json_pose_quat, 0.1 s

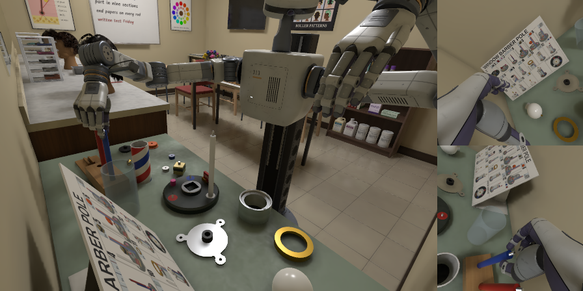R 693 -185 208, 0 0 -100, 64 77 0, 11, tips 15 29 124, 15 66 125, 7 44 74, -10 40 66, -21 39 59. L 520 360 383, 0 0 -100, -98 20 0, 96, tips 15 12 123, 21 -106 124, 4 -106 125, -13 -107 122, -28 -104 102. Base. Camera 932 446 470, -69 -58 -44, -66 75 5
{"right": {"position": [0.693, -0.185, 0.208], "rotation": [0.000, -0.339, -0.941, 0.000], "gripper": 0.011, "thumb": [0.015, 0.029, 0.124], "index": [0.015, 0.066, 0.125], "middle": [0.007, 0.044, 0.074], "ring": [-0.010, 0.040, 0.066], "little": [-0.021, 0.039, 0.059]}, "left": {"position": [0.520, 0.360, 0.383], "rotation": [0.001, -0.632, 0.775, -0.001], "gripper": 0.096, "thumb": [0.015, 0.012, 0.123], "index": [0.021, -0.106, 0.124], "middle": [0.004, -0.106, 0.125], "ring": [-0.013, -0.107, 0.122], "little": [-0.028, -0.104, 0.102]}, "base": [0.000, 0.000, 0.000]}

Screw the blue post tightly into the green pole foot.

{"right": {"gripper": 0.006, "thumb": [0.015, 0.033, 0.124], "index": [0.015, 0.061, 0.125], "ring": [-0.010, 0.041, 0.065]}}
